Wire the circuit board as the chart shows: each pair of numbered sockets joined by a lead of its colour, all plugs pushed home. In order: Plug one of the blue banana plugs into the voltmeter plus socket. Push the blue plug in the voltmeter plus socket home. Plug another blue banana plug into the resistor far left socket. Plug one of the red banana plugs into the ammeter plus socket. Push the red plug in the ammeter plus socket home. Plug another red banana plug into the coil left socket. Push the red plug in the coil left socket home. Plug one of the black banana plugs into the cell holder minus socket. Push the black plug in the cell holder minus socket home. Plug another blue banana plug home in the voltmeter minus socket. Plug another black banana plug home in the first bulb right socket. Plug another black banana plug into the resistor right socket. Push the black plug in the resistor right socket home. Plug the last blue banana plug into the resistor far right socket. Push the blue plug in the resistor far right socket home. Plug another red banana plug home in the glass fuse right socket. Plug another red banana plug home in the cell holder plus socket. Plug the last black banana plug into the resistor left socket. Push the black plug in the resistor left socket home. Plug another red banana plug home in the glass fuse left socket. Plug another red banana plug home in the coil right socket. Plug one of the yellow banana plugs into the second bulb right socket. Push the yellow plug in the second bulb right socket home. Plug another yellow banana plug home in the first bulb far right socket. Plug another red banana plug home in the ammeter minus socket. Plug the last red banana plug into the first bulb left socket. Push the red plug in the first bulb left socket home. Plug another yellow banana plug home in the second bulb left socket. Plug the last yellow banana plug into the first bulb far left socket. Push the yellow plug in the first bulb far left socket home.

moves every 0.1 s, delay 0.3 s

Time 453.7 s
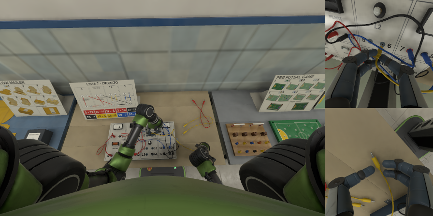C562 R561720282508600499439504421015t500483630i512515630m488515630e578637194 L483705310481594473597522507000t500509645i512489646m488497643e444657245 E500562

R502516503500489502500 L501514500t500485492i500515494m500503499
R501518502 L501512500t500483491i500518493m500506498
R500518501 L501510500t500482490i500522490m500508496
R500516500t500505499i500496500m500496500 Lt500481489i500525489m500510495
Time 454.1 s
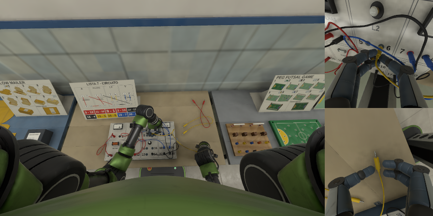C562 R562723283504600498460500408015t500483630i512515630m488515630e563636188 L483709310482594472598520506000t500508645i512488647m488497643e444657245 E500562

R500511500m500495500 Lt500479487i500527487m500511494
R500509498t500504500i500495500 Lt500478486i500528486m500512494
Rt500499501i500501500m500500501 Lm500511494
R500506497t500501500i500499499m500499500
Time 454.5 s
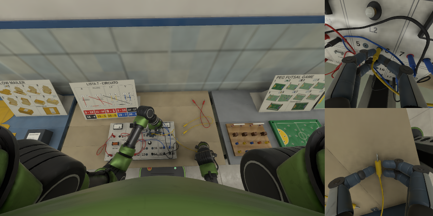C562 R562728284503600499465500406013t500485629i512515630m488515630e559638189 L484711310482594472598520507000t500504642i512486648m488498642e444657245 E500562

R500502497t500503499i500497498m500497499
R500496497t500505498i500496498m500497499
R500485498
R500473499i500496498m500496498
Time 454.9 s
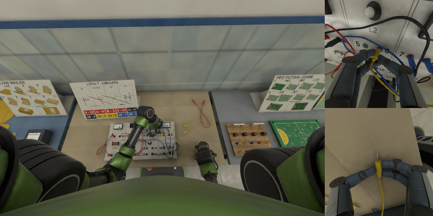C562 R562728284503600500465501406009t500487628i512513630m488512630e558638190 L484711310482594472598520507000t500503642i512486648m488499642e444657245 E500562

R500468500
R500469500
R500478500
R500487500
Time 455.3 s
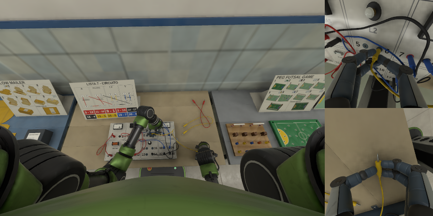C562 R562724283503600499465500407007t500488627i512512630m488512630e559637188 L484711310482594472598521507000t500503642i512485648m488499642e444657245 E500562

hold
hold
hold
hold
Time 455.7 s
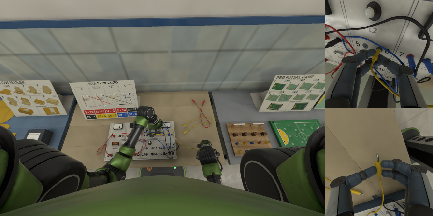C562 R562716284503600499464500407007t500488627i512512630m488512630e559635186 L484711310482594472598521507000t500503642i512485648m488499642e444657245 E500562

hold
hold
hold
R500501501
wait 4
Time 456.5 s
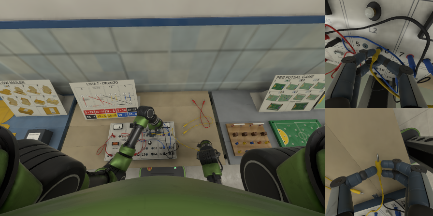C562 R562715283503600499464500407007t500488627i512512630m488512630e559635186 L484711310482594472598521507000t500503642i512485648m488499642e444657245 E500562

hold
hold
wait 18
Lt500480488i500528487m500509495
L500502499
